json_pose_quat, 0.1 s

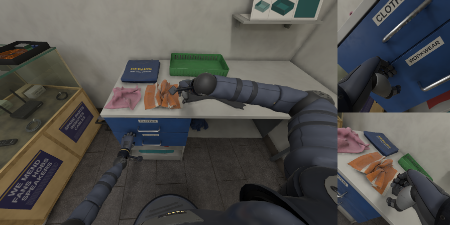R 549 -199 516, 18 0 -98, 98 0 18, 31, tips 15 24 124, 21 70 125, 4 70 125, -12 70 121, -28 73 109. L 592 115 156, 56 -15 -82, -79 21 -58, 31, tips 15 -23 124, 21 -70 125, 4 -70 126, -12 -70 121, -28 -73 109. Base. Head -14 49. Camera 125 -19 923, 64 -16 -75, -25 -97 0
{"right": {"position": [0.549, -0.199, 0.516], "rotation": [0.063, 0.704, 0.705, 0.062], "gripper": 0.031, "thumb": [0.015, 0.024, 0.124], "index": [0.021, 0.070, 0.125], "middle": [0.004, 0.070, 0.125], "ring": [-0.012, 0.070, 0.121], "little": [-0.028, 0.073, 0.109]}, "left": {"position": [0.592, 0.115, 0.156], "rotation": [0.186, -0.580, 0.756, -0.238], "gripper": 0.031, "thumb": [0.015, -0.023, 0.124], "index": [0.021, -0.070, 0.125], "middle": [0.004, -0.070, 0.126], "ring": [-0.012, -0.070, 0.121], "little": [-0.028, -0.073, 0.109]}, "base": [0.000, 0.000, 0.000], "head": [-0.250, 0.851]}

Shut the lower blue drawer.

{"right": {"position": [0.550, -0.199, 0.515]}, "left": {"position": [0.600, 0.112, 0.157], "rotation": [0.185, -0.578, 0.758, -0.238], "gripper": 0.036, "thumb": [0.015, -0.023, 0.125], "index": [0.021, -0.070, 0.126], "middle": [0.005, -0.079, 0.127], "ring": [-0.012, -0.069, 0.121]}}
